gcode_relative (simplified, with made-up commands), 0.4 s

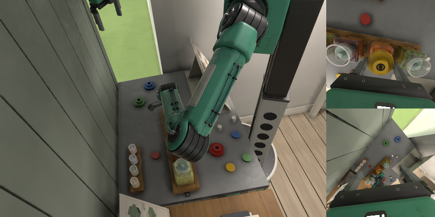R 593 187 613, 0 0 -100, -20 -98 0, 110. L 339 303 153, 0 0 -100, 42 -91 0, 73. Base. Camera 63 951 1062, 29 -59 -75, -95 -30 -13

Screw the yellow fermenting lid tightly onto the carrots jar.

T2 G91 G1 X0.0 Y-0.1 Z-0.4 A0.3 B0.0 C-39.7 S59.7
